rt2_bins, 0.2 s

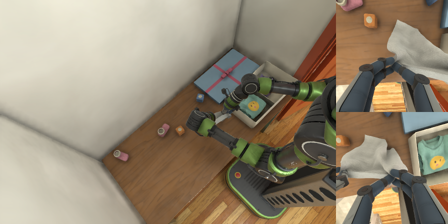R 408 80 223, 10 0 -100, -14 -99 -2, 0, tips 0 -4 145, 12 5 146, -12 6 146. L 438 224 188, 9 0 -100, -15 -99 -1, 0, tips 0 8 145, 12 -3 146, -12 -1 146. Base. Camera 155 529 1257, 42 -18 -89, -65 -75 -15

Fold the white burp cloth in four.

0 123 130 139 127 122 136 255 128 128 128 128 128 128 128 128 128 118 135 147 127 121 136 255 128 128 128 128 128 128 128 128 128 128 128 128
